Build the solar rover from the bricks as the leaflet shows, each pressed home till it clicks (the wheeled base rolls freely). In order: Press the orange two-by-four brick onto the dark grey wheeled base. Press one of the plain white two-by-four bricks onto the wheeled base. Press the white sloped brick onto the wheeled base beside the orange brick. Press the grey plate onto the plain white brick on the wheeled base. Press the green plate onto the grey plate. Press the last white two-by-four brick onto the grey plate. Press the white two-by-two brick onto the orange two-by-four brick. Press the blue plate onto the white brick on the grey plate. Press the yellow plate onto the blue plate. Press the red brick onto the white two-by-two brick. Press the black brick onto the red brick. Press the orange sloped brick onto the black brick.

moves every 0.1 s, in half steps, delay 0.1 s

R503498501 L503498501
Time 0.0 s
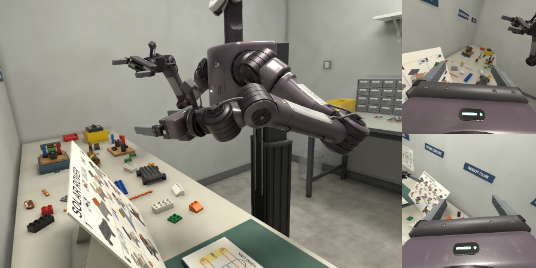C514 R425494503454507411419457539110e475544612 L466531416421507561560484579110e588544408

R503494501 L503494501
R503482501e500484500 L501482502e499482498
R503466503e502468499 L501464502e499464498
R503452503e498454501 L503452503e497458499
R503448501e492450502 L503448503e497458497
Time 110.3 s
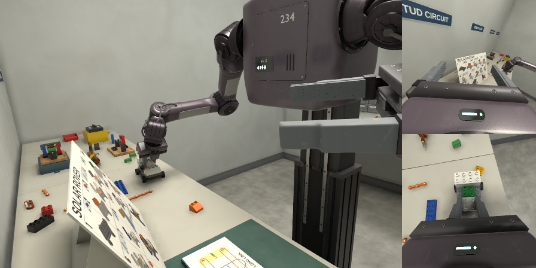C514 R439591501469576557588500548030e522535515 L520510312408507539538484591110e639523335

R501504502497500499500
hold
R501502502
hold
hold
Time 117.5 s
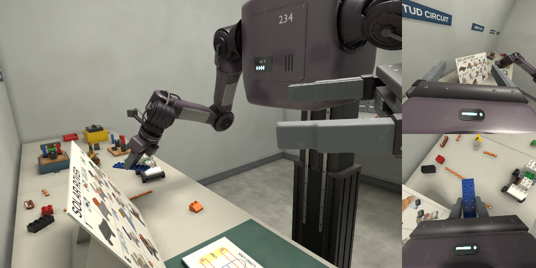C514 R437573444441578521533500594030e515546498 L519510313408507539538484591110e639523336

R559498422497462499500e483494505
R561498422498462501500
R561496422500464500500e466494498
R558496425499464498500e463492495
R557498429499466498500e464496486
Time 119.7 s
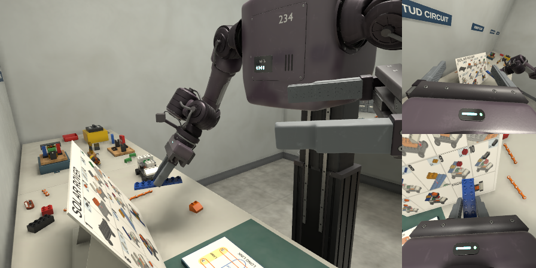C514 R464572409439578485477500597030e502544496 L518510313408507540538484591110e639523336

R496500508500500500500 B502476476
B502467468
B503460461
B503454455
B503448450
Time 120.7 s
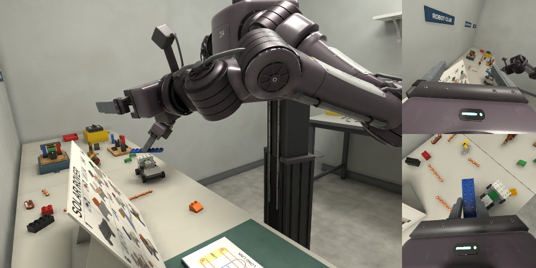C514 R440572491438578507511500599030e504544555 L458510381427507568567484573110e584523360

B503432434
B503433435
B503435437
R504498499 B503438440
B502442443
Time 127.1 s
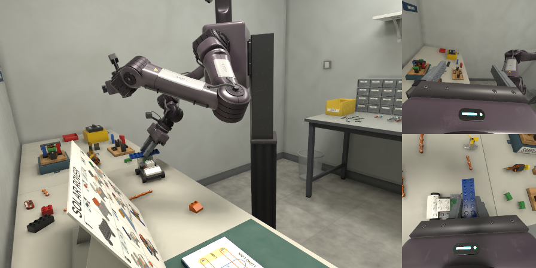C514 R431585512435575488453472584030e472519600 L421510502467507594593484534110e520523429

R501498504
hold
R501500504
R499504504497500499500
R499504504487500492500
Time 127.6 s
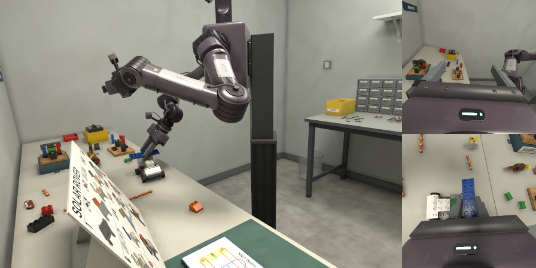C514 R431585512435575488453473584030e472518600 L421510502467507594593484534110e520523429

R500504506474500485500
R499504509469500483500
R501504508470500484500
R503506503482500489500
R503512501
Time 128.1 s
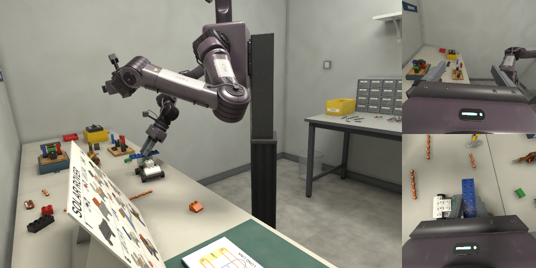C514 R430586513444578471451497587030e472516612 L421510502467507594593484534110e520523429

R504520499501498497500
R503526501
R501528504503498495500
R500520506
R500510506503500497500
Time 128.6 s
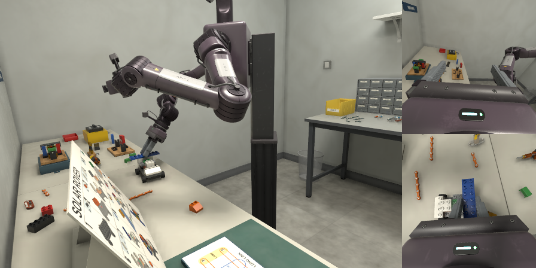C514 R431586512445578469451501587031e472516612 L422510502467507594593484534110e519523429

R500502506502500499500
R501500504
R503498501
R504498501501500502500
hold
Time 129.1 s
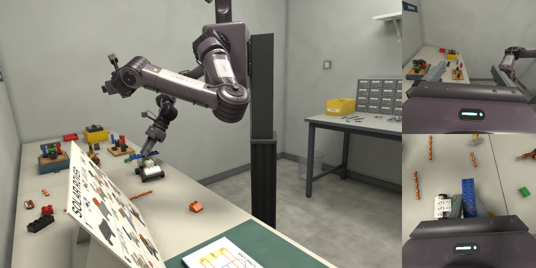C514 R430586513446578469451500587030e472516613 L421510502467507594593484534110e520523429

hold
hold
hold
R503500501500500500523
hold
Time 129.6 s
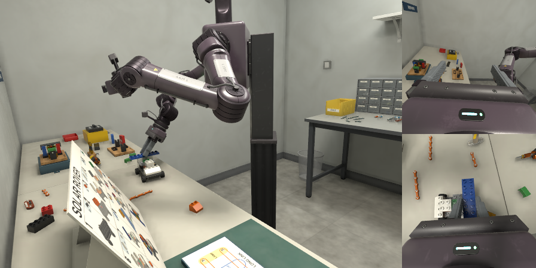C514 R430586513445578469451500587030e472516613 L421510502467507594593484534110e520523429

hold
hold
hold
hold
hold
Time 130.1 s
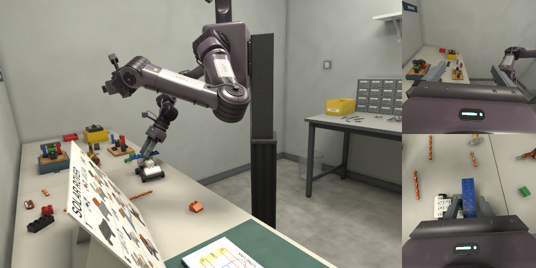C514 R430587513446578469451500587053e472516613 L421510502467507594593484534110e520523429

hold
R503494501
R501476502
R501456504500498500500
R503452510500488500500e498490521
R504456518500476500500
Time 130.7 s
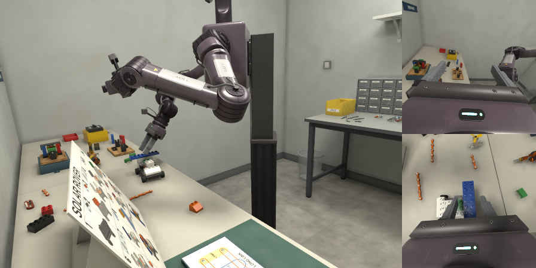C514 R430582513446578469450500587053e472515614 L421510502467507594593484534110e520523429

R503468528500468500500
R501480535499464503500
R504490539498462501500
R504496539500462500500
R504506539500464500500
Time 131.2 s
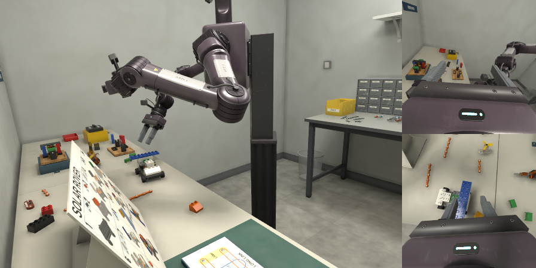C514 R430574521457577454427500568053e473507628 L421510502467507594593484534110e520523429

R505514536498464501500
R506524532498462501500
R506530525500462500500
R506536519500464500500
R506540513500464500500
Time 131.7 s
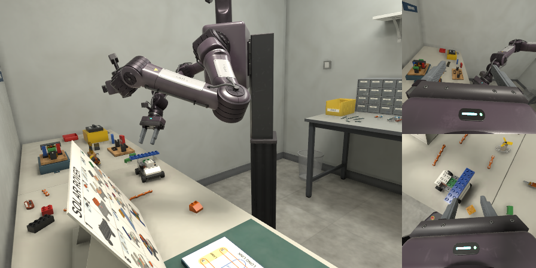C514 R431579530476577441408500538053e476503637 L421510502467507594593484534110e520523429

R507542510500462500500
R507540508498462501500
R508540506498464501500
R509540503500466500500
R507536502500478500500
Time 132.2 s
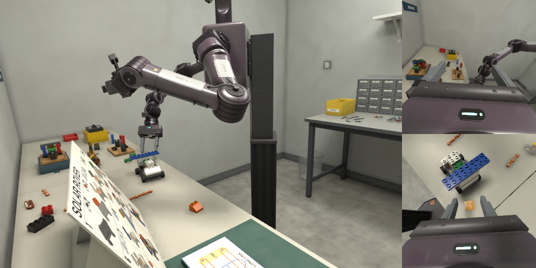C514 R433591532498577436400500503053e473504632 L421510502467507594593484534110e520523429

R503528501
R503516501
hold
hold
hold
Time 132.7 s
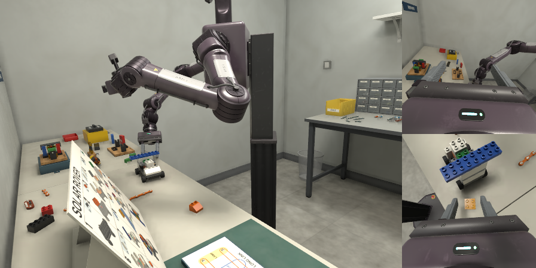C514 R433597532504577436400500494053e472506628 L421510502467507594593484534110e520523429

hold
R503498501
R504502499
R503512495502504499500
R502522493502506499500
R503528495501504502500
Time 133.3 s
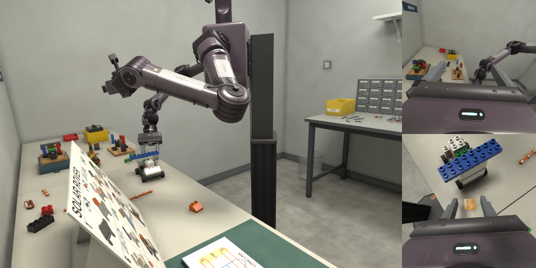C514 R433599531503577436400501496053e472506627 L421510502467507594593484534110e520523429

R503528501
R503520503
R503512501
hold
hold
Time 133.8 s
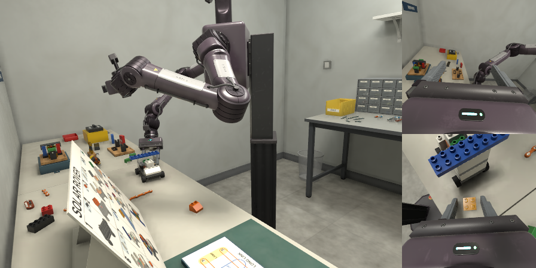C514 R433605531502577436400500497053e473510625 L421510502467507594593484534110e520523429

hold
R503498501
R503498501500500500460
R503498501500500500460
R503498501500500500460
hold
R503498501500500500462
hold
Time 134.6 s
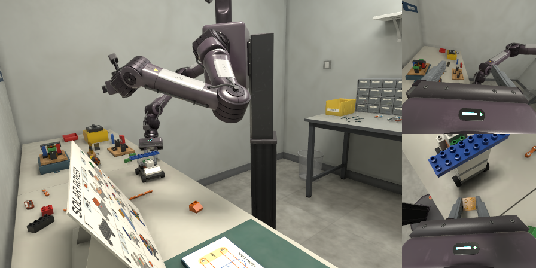C514 R433605531502577437400500497031e472510625 L421510502467507594593484534110e520523429

R503496501
R503478501
R501460502500502500500
R500454500500514500500
R498454501500528500500
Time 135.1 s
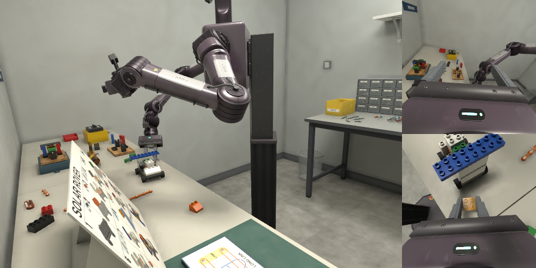C514 R433601531502577437400500497030e472508627 L421510502467507594593484534110e520523429

R498456501500534500500
R499456498498536501500
R499456496498536501500
R499456498500536500500
R501458497500536500500
